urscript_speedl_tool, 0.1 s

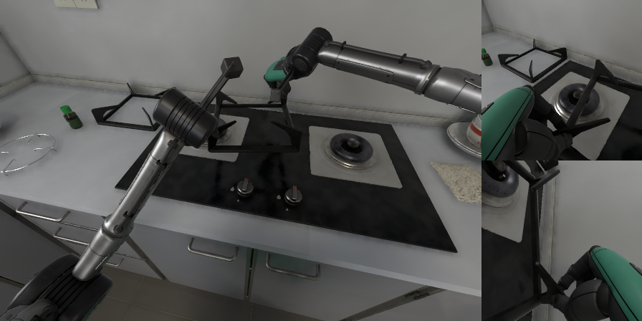R 127 299 577, 36 83 42, -70 -5 71, 0, tips 16 40 124, 17 53 125, 7 45 63, -10 43 56, -22 42 51. L -64 300 388, 36 83 42, 70 5 -71, 0, tips 15 -40 124, 16 -54 125, 6 -45 63, -10 -43 56, -22 -41 51. Base. Head 0 35. Camera 433, 0 71 70, 100 0 0

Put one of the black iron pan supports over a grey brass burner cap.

speedl(in_tool([0.000, 0.000, 0.000, 0.00, 0.00, 0.00]), a=5) # right
rq_move(255) # right
set_thumb([0.000, 0.000, 0.000]) # right
set_index([0.000, 0.000, 0.000]) # right
set_middle([0.000, 0.000, 0.000]) # right
set_ring([0.000, 0.000, 0.000]) # right
set_little([0.000, 0.000, 0.000]) # right
speedl(in_tool([0.000, 0.000, 0.000, 0.00, 0.00, 0.00]), a=5) # left
rq_move(255) # left
set_thumb([0.000, 0.000, 0.000]) # left
set_index([0.000, 0.000, 0.000]) # left
set_middle([0.000, 0.000, 0.000]) # left
set_ring([0.000, 0.000, 0.000]) # left
set_little([0.000, 0.000, 0.000]) # left
set_base([0.035, -0.263, -0.30])
set_head([0.00, 0.00])
